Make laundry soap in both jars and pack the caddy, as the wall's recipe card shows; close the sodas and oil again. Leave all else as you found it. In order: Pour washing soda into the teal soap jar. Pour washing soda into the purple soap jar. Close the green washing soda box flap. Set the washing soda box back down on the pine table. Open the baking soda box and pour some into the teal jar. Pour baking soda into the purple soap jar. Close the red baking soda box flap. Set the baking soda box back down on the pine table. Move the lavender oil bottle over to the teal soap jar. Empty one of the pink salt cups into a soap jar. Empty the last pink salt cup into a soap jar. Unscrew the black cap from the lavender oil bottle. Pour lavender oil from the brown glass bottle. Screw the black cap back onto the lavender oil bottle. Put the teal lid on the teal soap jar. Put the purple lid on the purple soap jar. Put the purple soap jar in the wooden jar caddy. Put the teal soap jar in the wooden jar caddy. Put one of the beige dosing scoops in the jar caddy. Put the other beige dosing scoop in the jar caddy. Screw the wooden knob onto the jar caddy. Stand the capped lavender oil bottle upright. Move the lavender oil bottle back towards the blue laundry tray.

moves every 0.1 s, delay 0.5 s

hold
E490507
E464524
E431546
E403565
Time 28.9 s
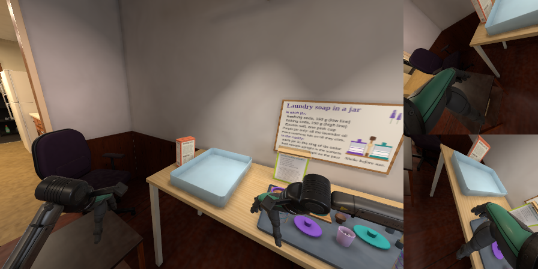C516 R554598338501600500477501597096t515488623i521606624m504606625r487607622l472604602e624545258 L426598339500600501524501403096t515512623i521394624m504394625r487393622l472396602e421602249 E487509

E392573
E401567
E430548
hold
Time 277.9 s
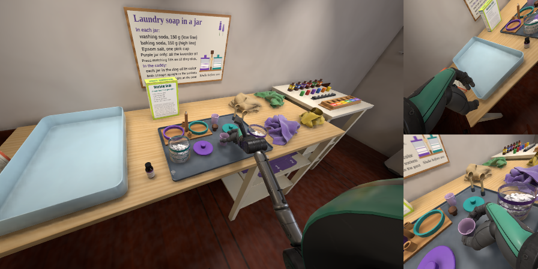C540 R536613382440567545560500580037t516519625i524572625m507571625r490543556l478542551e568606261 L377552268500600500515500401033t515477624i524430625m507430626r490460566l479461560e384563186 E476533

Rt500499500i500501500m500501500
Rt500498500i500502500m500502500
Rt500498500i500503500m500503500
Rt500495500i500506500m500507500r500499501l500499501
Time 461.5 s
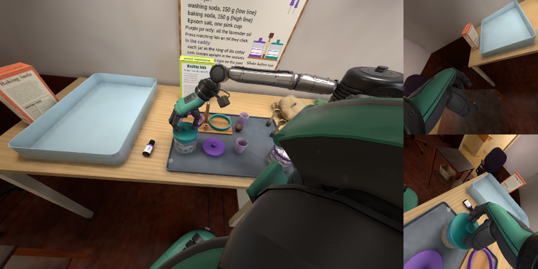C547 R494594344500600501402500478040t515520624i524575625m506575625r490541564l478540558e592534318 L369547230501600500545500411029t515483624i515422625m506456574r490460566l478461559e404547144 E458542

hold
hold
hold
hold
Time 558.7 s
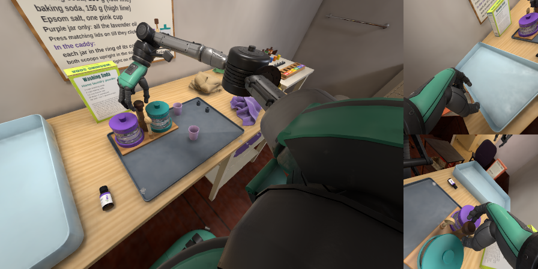C548 R449582360499600500454499411044t515517624i524577626m506577626r490540566l479539560e522535334 L369547230501600500545500411029t515483624i515422625m506456574r490460566l478461559e404546144 E458542

hold
Rt500504500i499495500m500495500
R500499500500502500500t500510500i499494500m500494500
R500499500500505500500t500505500i500493500m500494500
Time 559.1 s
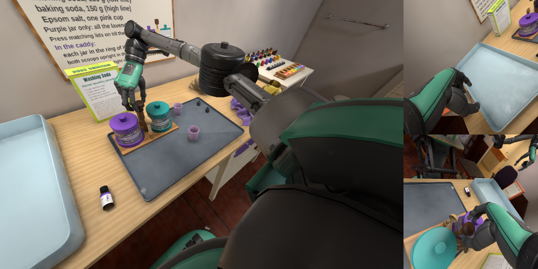C547 R449582360499600500473500404044t515517624i524577626m506577626r490540566l479539560e513533331 L369547230501600500545500411029t515483624i515422625m506456574r490460566l478461559e404546144 E458542

R501500500500509500500t500504500i500494500m500494500
R501500500500516500500i500498499m500499499
R501500500500531500500t501508498i499497498m500497498r500500499l500500498
R500500500500545500500t502515496i499494498m500495497r500500497
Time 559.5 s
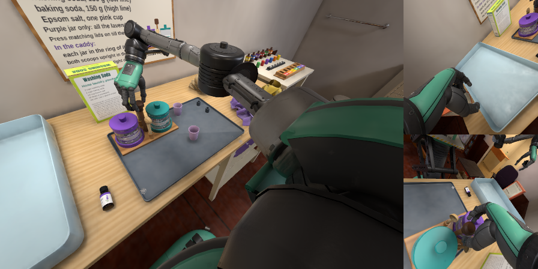C547 R449582360499600500472500404037t515521624i524573626m506573626r490540566l479539560e514533331 L369547230501600500545500411029t515483624i515422625m506456574r490460566l478461559e404546144 E458542

R501500500499551500500t502517496i499492499m499493498l501500497
R501499500500552500500i499492499m499492498r500500497
R501499500500552500500r500500497l501500498
R501500500500552500500i499491498l500500498
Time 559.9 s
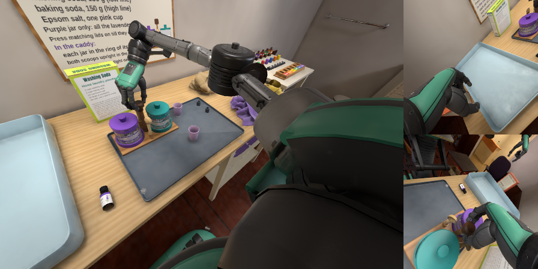C547 R449582361500600501447501415031t515523624i524569625m506570625r490540566l479539559e525534335 L369547230501600500545500411029t515483624i515422625m506456574r490460566l478461559e404546144 E458542

R501500501500552500500r500500497l500500498
R501500501500552500500
R501500501500552500500t501514496r500500497l500501498
R501500501501552500500
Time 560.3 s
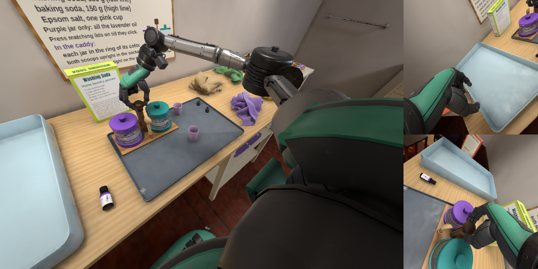C547 R449582360501600500403501475028t515526624i524569625m506570625r491540562l479540556e547533337 L369547230501600500545500411029t515483624i515422625m506456574r490460566l478461559e404546144 E458542

R501500501501552500500
R501499501500552500500r499501499l500501498
R501499501500552500500
R501499501500552500500
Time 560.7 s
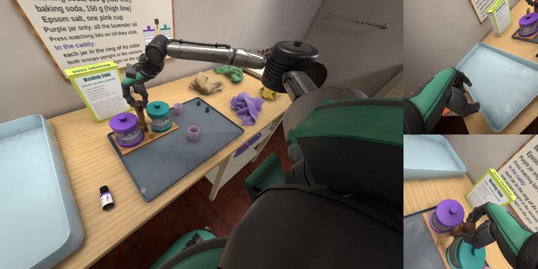C547 R449582360500600498413501549028t515526624i524569625m506570625r491540559l479540554e554529336 L369547230501600500545500411029t515483624i515422625m506456574r490460566l478461559e404546144 E458542

R501499500500552500500t501515496r500501499
R500499500500552500500
R500499499500551500500t500510498i499495499m500495499r500501499
R501499499500551500500t501511498r500502499
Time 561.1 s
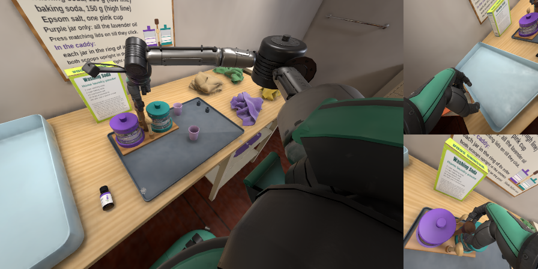C547 R449582360498600498472501596028t515525624i524568625m506569625r490541557l478541552e543528337 L369547230501600500545500411029t515483624i515422625m506456574r490460566l478461559e404546144 E458542

R501499499499543499500t501514497i499493498m500493498
R501499498499524499500t501516496
Ri499492498
R501499499
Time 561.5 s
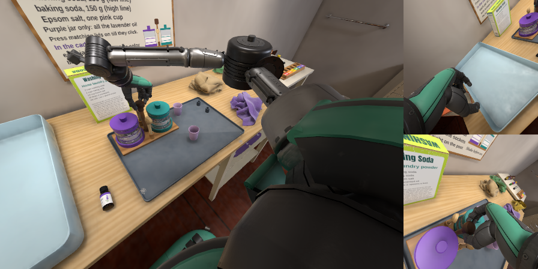C547 R449582360496600500547501588029t515525624i524568625m506569625r490542556l478541551e523531334 L369547230501600500545500411029t515483624i515422625m506456574r490460566l478461559e404546144 E458542

hold
Re501495500
R500499499500498500500t500509498i499496499m500496499
R500499499500496500500t500501500i500499500m500499500
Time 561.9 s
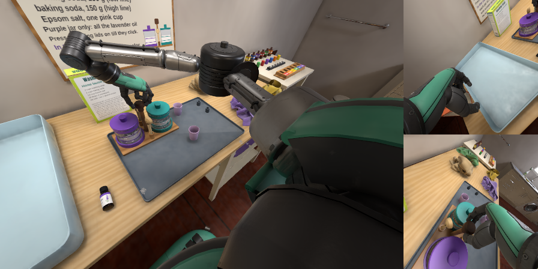C548 R449582360498600501579501562028t515525624i524568625m506569625r490543556l478541551e513533331 L369547230501600500545500411029t515483624i515422625m506456574r490460566l478461559e404546144 E458542

R500499499500487501500t500499500i500501500m500501500e511486504
R500499500500469501500t500498500i500501500m500501500e527477509
R501499500500455500500t500498500i500502500m500502500
R501500500500450499500t500497500i500502500m500502500e543492511
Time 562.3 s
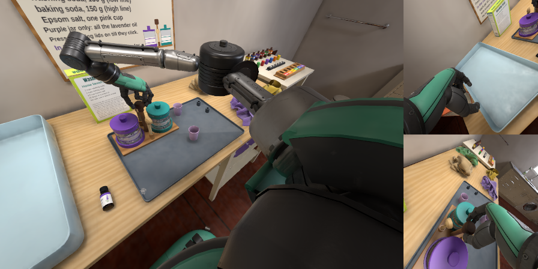C547 R449583360498600501578501562029t515525624i524568625m506570625r490543556l478541551e513532331 L369548230501600500545500411029t515483624i515422625m506456574r490460566l478461559e404547144 E458542

R500499501500450500500t500494500i500506500m500506500r500499502l500499502
R501500501500450500500m500504500r500498506l500498505
R501499500500450500500r500499504l500499504
R500500500500450500500t500499500r500497504
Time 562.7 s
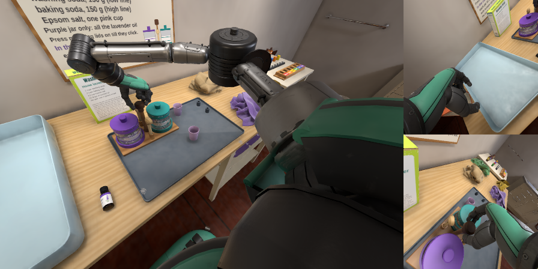C547 R449582360498600500547501588033t515523624i524570626m506572626r490543556l478541551e523526334 L369547230501600500545500411029t515483624i515422625m506456574r490460566l478461559e404546144 E458542

R500500500500451500500r500498504l500500502e534505499
R500499500499451501500
R500499501499451501500
R500500502500454501500r500500502l501500502
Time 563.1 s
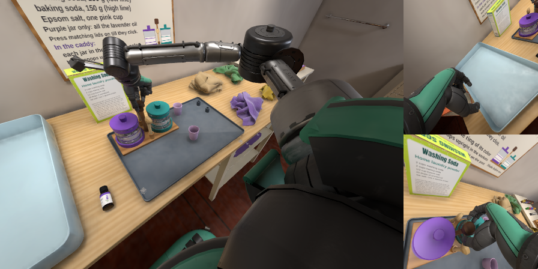C548 R449582360499600499473501596044t515517624i524576626m506576626r490541560l478540555e541525337 L369547230501600500545500411029t515483624i515422625m506456574r490460566l478461559e404546144 E458542

R500499501500456501500e501506500
R500500501499456501500r500501501
R500499501499455501500r500501501l500500501
R500500500500453501500l500499501
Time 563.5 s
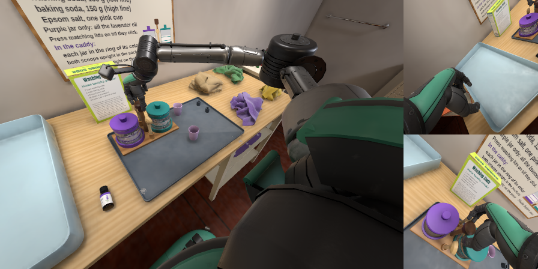C547 R449582360501600498415502553044t515517624i524576626m506576626r490539564l478540557e553528336 L369547230501600500545500411029t515483624i515422625m506456574r490460566l478461559e404546144 E458542

R499500500500451501500
R499500500500450501500e452504499
R500500499500449500500
R500499499501450500500
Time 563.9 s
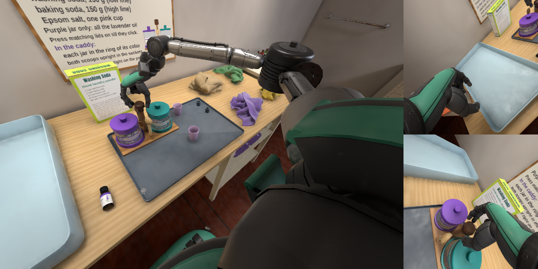C547 R449582360501600499401501490044t515517624i524576626m506576626r490540566l479540559e550532337 L369547230501600500545500411029t515483624i515422625m506456574r490460566l478461559e404547144 E458542

R500500500500453500500e433494480
R500499500500468500500
hold
hold
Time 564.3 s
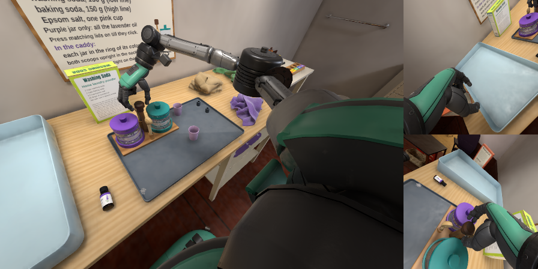C547 R449582360501600500434500425044t515517624i524576626m506576626r490540566l479539559e530535336 L369547230501600500545500411029t515483624i515422625m506456574r490460566l478461559e404546144 E458542

R502500501501500499500
Rt500502500i500497500m500498500
R500500500501502500500t500505500i500494500m500494500
R500499500500504500500t500505500i500494500
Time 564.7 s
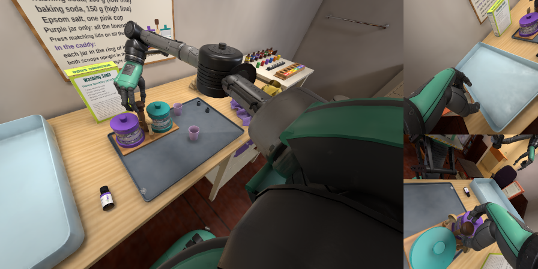C547 R448582360500600499474499403044t515517624i524576626m506576626r490540566l479539559e512533330 L369548230501600500545500411029t515483624i515422625m506456574r490460566l478461559e405546144 E458542

R501499500500507500500t500505500i500494500m500494500
R500500500500511500500t500501500i500495500m500495500
R500500500500524500500t500504499i499498499m500498499r500500499
R500500500500540499500t501510498i499496499m500497498r500500497l500501498
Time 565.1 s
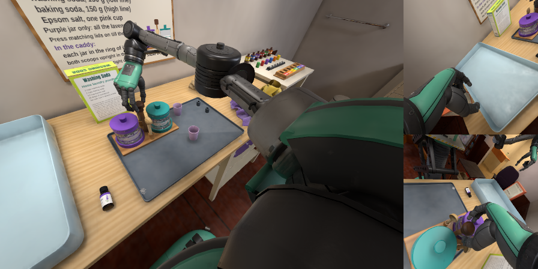C547 R448582360500600500474500404040t515519624i524574626m506574626r490540566l479539559e512533331 L369547230501600500545500411029t515483624i515422625m506456574r490460566l478461559e404546144 E458542

R501500500500550500500t501516496i499494498m500495497l501500497
R501499500500552500500t502516496i499493498r500500497l501501497
R501499499500552500500t503516496i499491498m500493498r500500497l501501497
R501499499501552500500t504515497i499490498r500500497
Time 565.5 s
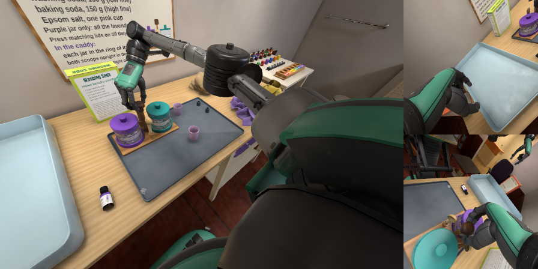C547 R448582360501600500454501411031t515521624i524568626m506568625r490540566l479539559e521534334 L369547230501600500545500411029t515483624i515422625m506456574r490460566l478461559e404546144 E458542

R500499499501552500500r500500497l500500498
R500500499500552500500r500500497l500500498
R500500498500552500500
R500500499500551500500t505516496r499501498l500501498
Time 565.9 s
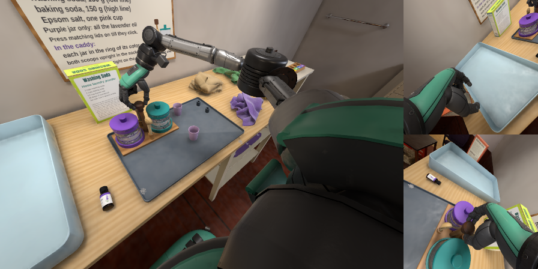C547 R449583361502600500406502467028t513524624i524568625m506567624r490540562l479540556e544534337 L369547230501600500545500411029t515483624i515422625m506456574r490460566l478461559e404546144 E458542

R499500499500551499500
R499499499501552499500
R499499499501553499500r500501498l500501499
R499499499501552499500
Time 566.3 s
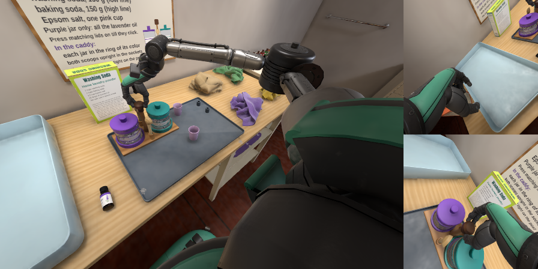C547 R449582360502600498409502542028t513524624i524568625m507567624r491540559l479540553e553530336 L369547230501600500545500411029t515483624i515422625m506456574r490460566l478461559e404546144 E458542

R499499499500552499500
R499499499500552500500t505516496r500502499
R498499499501552499500
R499499500500552499500
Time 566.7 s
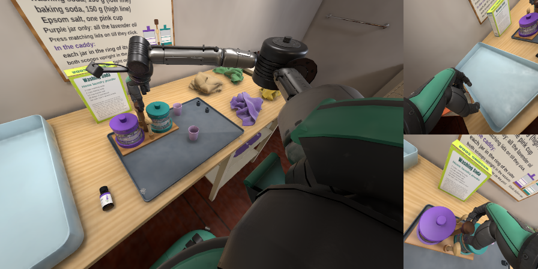C547 R449582360500600497464503593028t514524624i524568625m507567624r490541557l478541552e544529337 L369547230501600500545500411029t515483624i515422625m506456574r490460566l478461559e404546144 E458542

R499499499500550499500
R499499499500533499500
hold
R500499500
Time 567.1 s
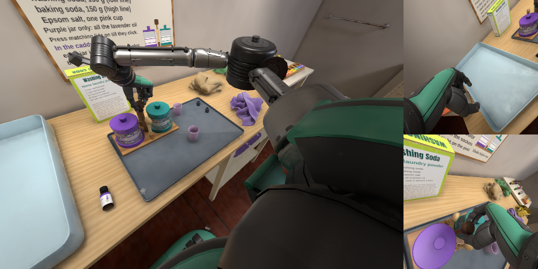C547 R449583360497600498539503592028t514524624i524567625m506567624r490543556l478542551e525531335 L369547230501600500545500411029t515483624i515422625m506456574r490460566l478461559e404546144 E458542

hold
Rt505514497i498492498m499495499e499495500
Rt503509498i499495498m499497499
R500499500500499500500t501503500i500498500m500499500
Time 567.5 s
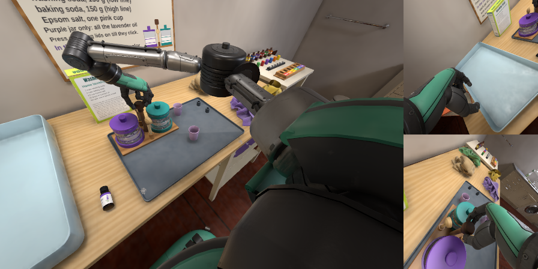C547 R449583360497600499577503563028t514524624i524568625m506567624r490543556l478542551e514533331 L369547230501600500545500411029t515483624i515422625m506456574r490460566l478461559e404546144 E458542

R500499500500495500500t499500500i501500500m501500500e503493501
R499499501500478500500t499499500i500501500m501501500e515480505
R499499501500461500500t500499500i500501500m500502500e529478509
R501500500500453500500t500498500i500502500m500502500
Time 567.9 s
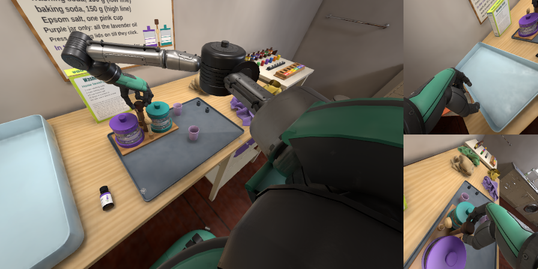C547 R449582360498600499577502564029t515524624i524568625m506567625r490543556l478542551e514532331 L369547230501600500545500411029t515483624i515422625m506456574r490460566l478461559e404546144 E458542

R501500500500451500500t500495500i500506500m500505500r500499501l500500501
R500500500500450500500t500495500i500507500m500507500r500498504l500498503
R500500500500450500500t500497500i500505500m500505500l500499503
R500499500500451500500r500498506l501498505
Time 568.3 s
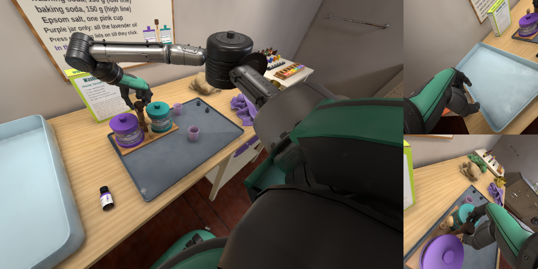C547 R449582361498600499554502584032t515522624i524569626m506569625r490543556l478542551e520526333 L369547230501600500545500411029t515483624i515422625m506456574r490460566l478461559e404546144 E458542

R500499500500451500500r500499504l500500503e537503500
R500500500500451501500l500500503
R500500501500451501500i499500500r500500502l500500502
R500500501500453501500r500500502
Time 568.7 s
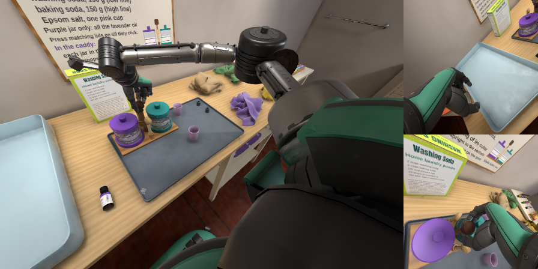C547 R449583360500600498482502598044t515517624i524576626m506575625r490541559l478541554e539526337 L369547230501600500545500411029t515483624i515422625m506456574r490460566l478461559e404547144 E458542

R500499501499455501500r500500502
R500500501499456501500r500500502l501500501e496507501
R499500501499456501500
R499499501499454501500l500499501
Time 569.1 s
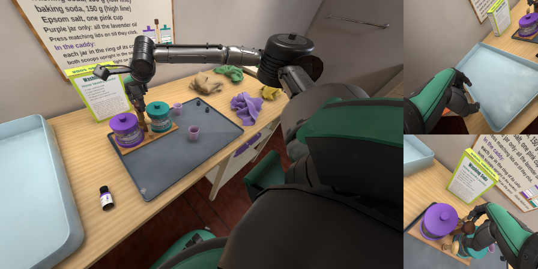C547 R449582360502600499420502560044t515517624i524577626m506576625r490540563l478540558e552528336 L369547230501600500545500411029t515483624i515422625m506456574r490460566l478461559e404546144 E458542

R500500500500452501500l500499501
R500500500500450501500
R500500500500450500500e448502497
R500500500500451500500
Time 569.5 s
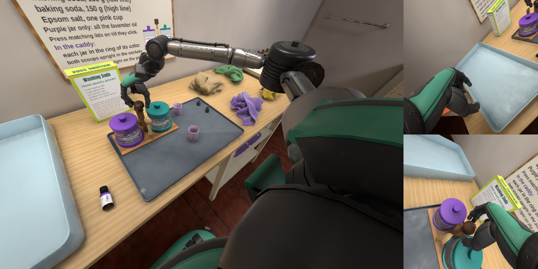C547 R448582360501600500400501498044t515517624i523577626m506576625r490540566l479540559e551531336 L369547230501600500545500411029t515483624i515422625m506456574r490460566l478461559e404546144 E458542

R499499500500454500500e438494485
R500500499500460500500
R500498500500476500500
R501500500
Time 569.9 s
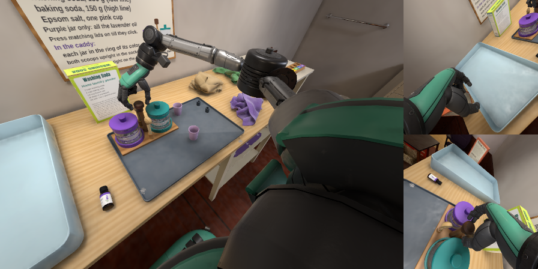C548 R448582361500600500427500432044t515517624i523577626m506576625r490540566l479539560e534535336 L369547230501600500545500411029t515483624i515422625m506456574r490460566l478461559e404546144 E458542

hold
R501500501501500499500
hold
hold
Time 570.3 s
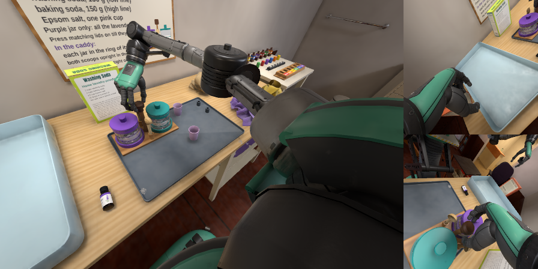C547 R448582360499600499473499404044t515517624i523577626m506576625r490540566l479539560e512534330 L369548230501600500545500411029t515483624i515422625m506456574r490460566l478461559e404546144 E458542

Rt500504500i500496500m500497500
R501500500500502500500t500509500i500494500m500495500
R501500500500505500500t500505500m500495500
R501500500500508500500t500504500i500494500m500495500
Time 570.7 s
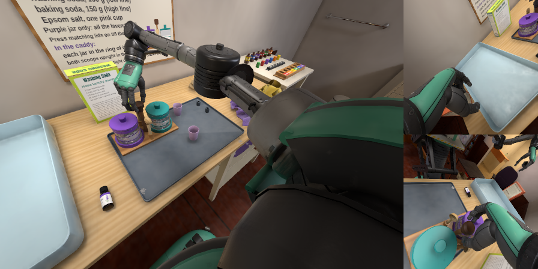C547 R448582361499600499474499403044t515517624i523577626m506576625r490540566l479539560e510534330 L369547230501600500545500411029t515483624i515422625m506456574r490460566l478461559e404546144 E458542

R500499500500514500500t500499500i500495500m500495500
R500500500500530500500t500504499i500498499m500499499l500500499
R501500500500544500500t501512497i500496498m500497498r500500497l501500498
R502499500500550500500t502519495i499494498m500495498l501500497
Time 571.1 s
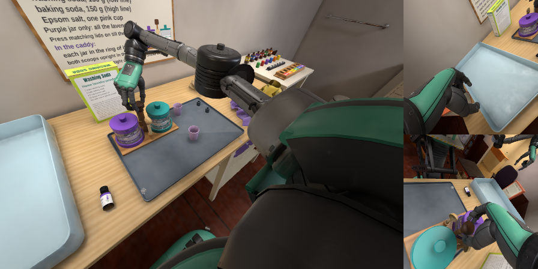C547 R448582361500600500471500404033t515523624i523571626m506571625r490540566l479539560e513534331 L369547230501600500545500411029t515483624i515422625m506456574r490460566l478461559e404546144 E458542

R501499500500552500500t503517496r500500497
R500499499500552500500t504516496i499492498m499493498r500500497l501500497
R500499499500552500500i499491498r500500497
R500499499500552500500r500500497l500500498
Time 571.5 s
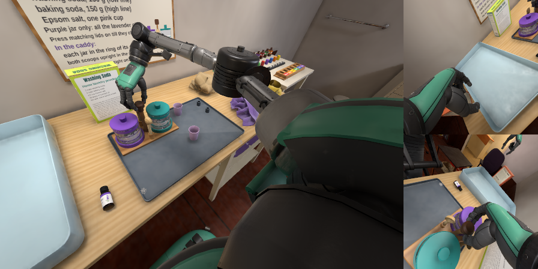C547 R448583361501600500435501424030t514524624i524569625m506569625r490540565l479539559e530536336 L369547230501600500545500411029t515483624i515422625m506456574r490460566l478461559e404546144 E458542

R500499499500552500500r500500497l500500498
R499499499500552500500
R499499499500552500500t504516496r500501498l500501498
R499499499501552500500
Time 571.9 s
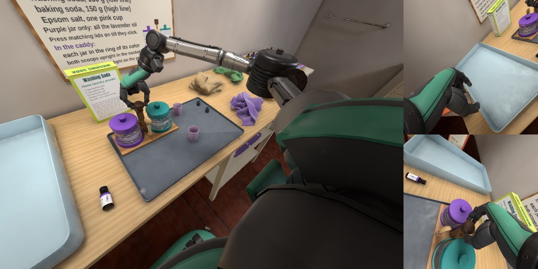C547 R448583361502600500400501491028t514525624i524569625m506568625r490540561l480539555e549534337 L369547230501600500545500411029t515483624i515422625m506456574r490460566l478461559e404546144 E458542

R498499500501552500500
R498499501501552500500r499501499l500501499
R499498501501552500500
R499498501500552499500
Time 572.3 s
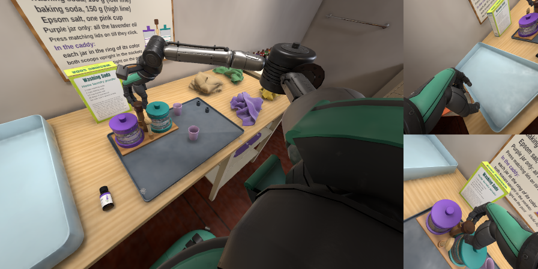C547 R449583361500600497422502563028t514525624i524569625m505568624r491540558l479539553e552531336 L369547230501600500545500411029t515483624i515422625m506456574r490460566l478461559e404546144 E458542

R499499501500552499500t505516496r500501499l500501499
R499499501500552499500
R499498501500552499500
R500499500500546499500
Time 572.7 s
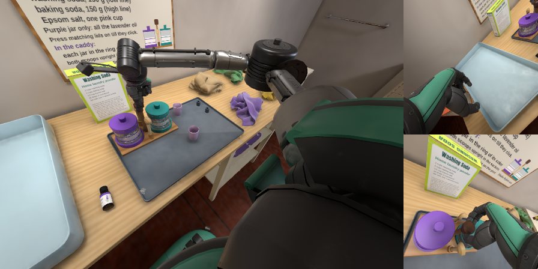C547 R449583361498600498488502599028t514525624i524569625m505567624r490541557l478541552e538531337 L369547230501600500545500411029t515483624i515422625m506456574r490460566l478461559e404546144 E458542

R500498500500527499500
hold
Rt503515496i498492498m501497499r500501499
Rt503516496m501496499
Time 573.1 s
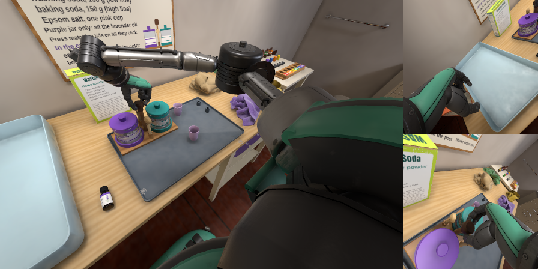C547 R448583361497600499560503580028t515525624i524569625m505567624r490542556l478542551e519534333 L369547230501600500545500411029t515483624i515422625m506456574r490460566l478461559e404546144 E458542

Rt502517496e500495500
Rt501510498i499495499m500497499
R501498500501498500500t500502500i500499500m500499500
R501498501501489500500t500499500i500501500m500501500e509489504
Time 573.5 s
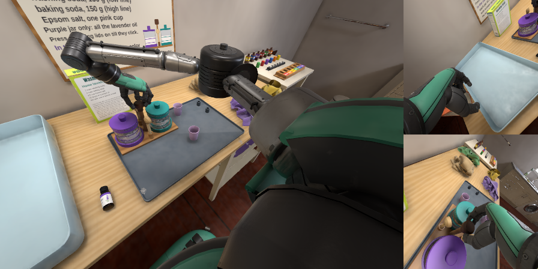C547 R448583361497600499577502563028t515525624i524569625m506567624r490542556l478542551e513534331 L369547230501600500545500411029t515483624i515422625m506456574r490460566l478461559e404546144 E458542

R500499501500471500500t500499500i500501500m500502500e523475507
R500500500499456500500t500499500i500502500m500502500
R501499500499451500500t500498500i500503500m500503500
R502501500500451500500t500495500i500505500m500506500r500499502l500499502
